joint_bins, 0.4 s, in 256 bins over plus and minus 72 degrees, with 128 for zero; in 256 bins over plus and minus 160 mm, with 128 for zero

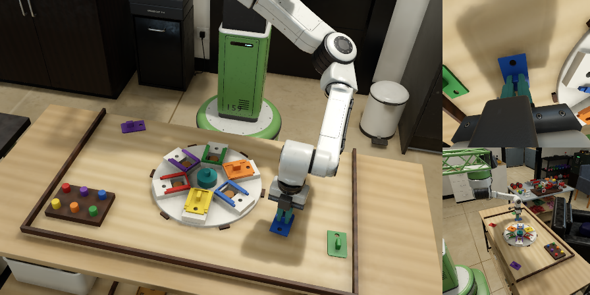R joints -78 65 104 77 -67 -72 5, 737 257 40, 0 0 -100, -18 -98 0, 11. Torso joints 505. Base. Camera 1524 223 986, -73 -14 -67, -21 98 3

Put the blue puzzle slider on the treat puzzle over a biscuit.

126 129 123 144 131 117 72 0 127 128 128 128
